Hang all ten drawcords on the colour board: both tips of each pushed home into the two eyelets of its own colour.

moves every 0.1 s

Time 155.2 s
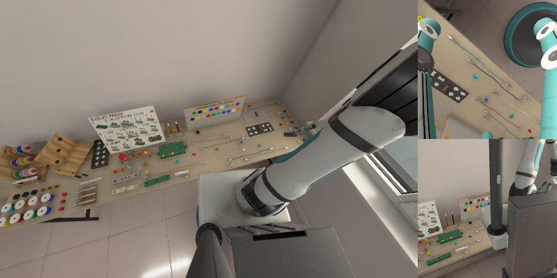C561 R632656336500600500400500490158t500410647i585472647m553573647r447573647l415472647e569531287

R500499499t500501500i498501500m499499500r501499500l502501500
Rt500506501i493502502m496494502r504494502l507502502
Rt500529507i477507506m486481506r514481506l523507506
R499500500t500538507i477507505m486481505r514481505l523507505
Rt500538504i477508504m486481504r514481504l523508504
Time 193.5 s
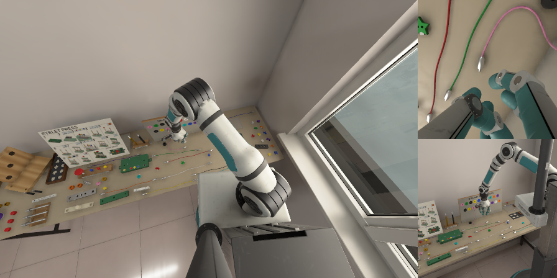C561 R448720368500600501537499593038t500528600i515495647m516521647r484521647l485495647e490574325

R501503501501529500500
R501504502501529500500
R501504502500528500500
R502504502500527500500
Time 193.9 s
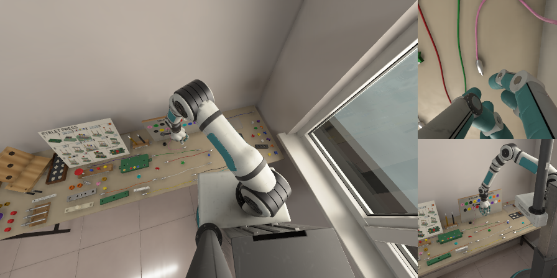C561 R448723369501600501572499569038t500528600i515495647m516521647r484521647l485495647e489577325

R502503502501525500500
R502502502501521500500
R501501502500516500500
R501501501500512500500
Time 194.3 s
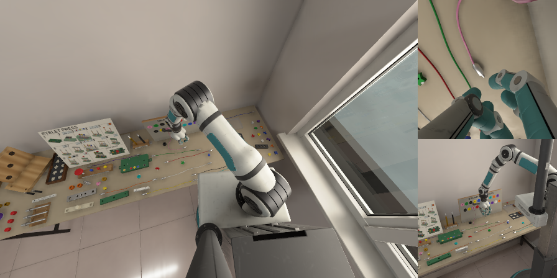C561 R448724371502600501589498545038t500528600i515495647m516521647r484521647l485495647e489578326

R501500500500507500500
hold
hold
R499508493
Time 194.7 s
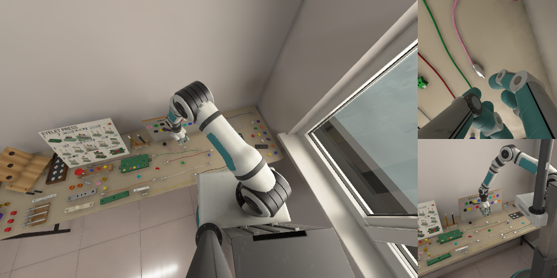C561 R448724370502600501591498541038t500528600i515495647m516521647r484521647l485495647e489579326

R497517487500501500500
R496523484
R496525486
R498526490
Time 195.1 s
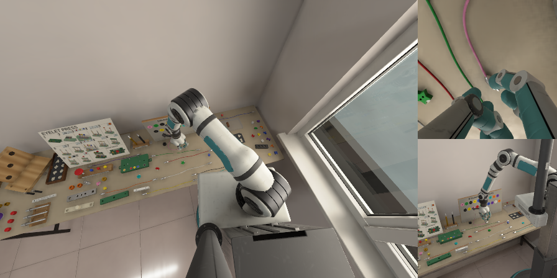C561 R446735364502600501592498540038t500528600i515495647m516521647r484521647l485495647e485585326

R500524494
R501518497
R501511499
R501505500
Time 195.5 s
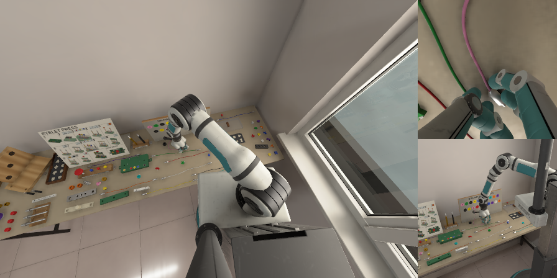C561 R446743364502600501591498540038t500528600i515495647m516521647r484521647l485495647e483592327

hold
hold
hold
Rm494492500r506492500
hold
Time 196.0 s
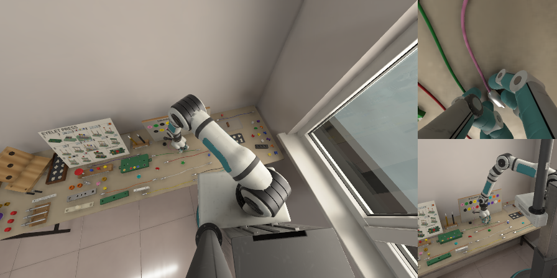C561 R446743364502600501592498540036t500528600i515495647m515520647r485520647l485495647e483592327

hold
Rm495495499r505495498
Rm493495498r507494497
Rm491494497r509494496
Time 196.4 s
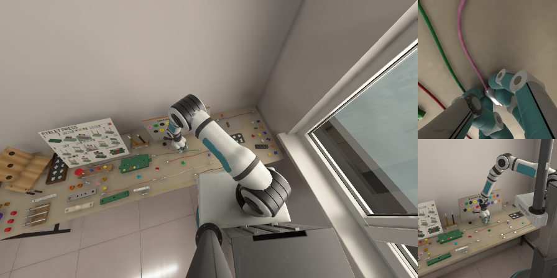C561 R446743364502600501592498540026t500528600i515495647m512513648r488513647l485495647e483592327

Rm490495496r511495495
Rm489497495r513497494
Rm488500495r514500494
hold
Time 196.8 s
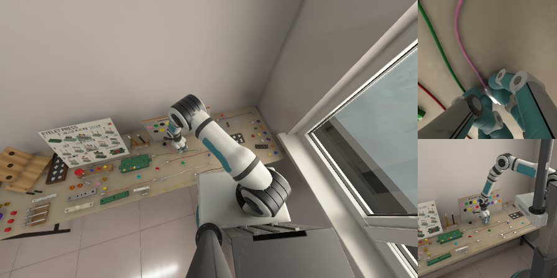C561 R446743364502600501592498540022t500528600i515495647m511511647r490510646l485495647e483592327

hold
R501489499
R501478498
R499467499501498500500
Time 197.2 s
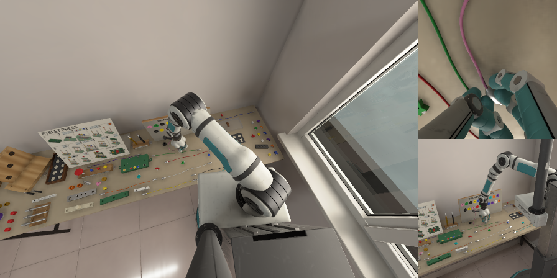C561 R446739363502600501592498540024t500528600i515495647m512512647r490512646l485495647e484588326

R497459499501496499500
R492454501501490498500
R488454502501484497500
R485458503502479496500
